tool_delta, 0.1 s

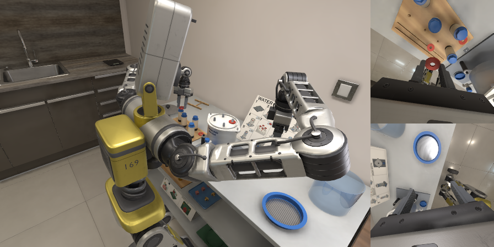R 330 415 582, 0 100 0, -44 0 -90, 88. L -6 569 1125, -9 98 -18, 91 0 -42, 34. Base. Camera 767, 1 53 85, 100 -3 0

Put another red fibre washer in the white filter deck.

R500500499 L491559481498499494466 B500500500
